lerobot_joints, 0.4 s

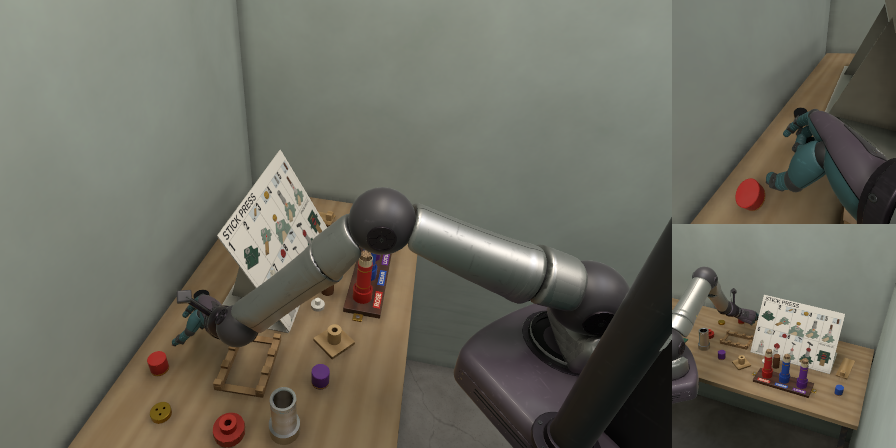R joints -55 72 2 65 83 -34 2, 556 558 68, 34 61 -72, 88 -48 0, 42, tips 15 7 124, 15 86 126, 6 43 74, -10 41 66, -21 40 60. Torso joints 717. Base. Camera -173 602 834, 70 -41 -58, -48 -88 4
{"j1.pos": -54.8, "j2.pos": 71.7, "j3.pos": 2.0, "j4.pos": 64.9, "j5.pos": 82.8, "j6.pos": -34.4, "j7.pos": 2.0, "grip.pos": 44, "thumb_x.pos": 15.3, "thumb_y.pos": 7.3, "thumb_z.pos": 124.4, "index_x.pos": 15.0, "index_y.pos": 85.9, "index_z.pos": 125.7, "middle_x.pos": 6.0, "middle_y.pos": 43.3, "middle_z.pos": 74.4, "ring_x.pos": -10.3, "ring_y.pos": 40.6, "ring_z.pos": 65.8, "little_x.pos": -21.3, "little_y.pos": 39.5, "little_z.pos": 59.6, "t1.pos": 716.6, "forward.pos": 0.0, "left.pos": 0.0, "turn_left.pos": 0.0}

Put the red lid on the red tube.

{"j1.pos": -55.7, "j2.pos": 71.7, "j3.pos": 2.3, "j4.pos": 65.0, "j5.pos": 82.4, "j6.pos": -34.3, "j7.pos": 1.8, "grip.pos": 44, "thumb_x.pos": 15.3, "thumb_y.pos": 7.4, "thumb_z.pos": 124.5, "index_x.pos": 15.2, "index_y.pos": 86.7, "index_z.pos": 125.6, "middle_x.pos": 6.0, "middle_y.pos": 43.3, "middle_z.pos": 74.5, "ring_x.pos": -10.4, "ring_y.pos": 40.6, "ring_z.pos": 65.1, "little_x.pos": -21.1, "little_y.pos": 39.7, "little_z.pos": 59.5, "t1.pos": 716.7, "forward.pos": 0.0, "left.pos": 0.0, "turn_left.pos": 0.0}
